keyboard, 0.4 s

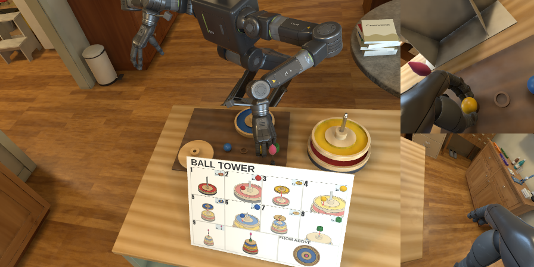R -326 623 1020, 0 100 0, -75 0 -66, 96, tips 15 -12 123, 21 106 124, 4 106 125, -13 107 122, -28 104 102. L 62 856 676, 0 100 0, -1 0 100, 25, tips 15 -27 124, 24 -67 125, 6 -68 125, -10 -40 63, -21 -39 57. Base. Camera 885, -14 73 67, 98 19 0

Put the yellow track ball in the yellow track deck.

L> d6 r23 w3 x15 ring 0 0 -4 little 0 -1 -3
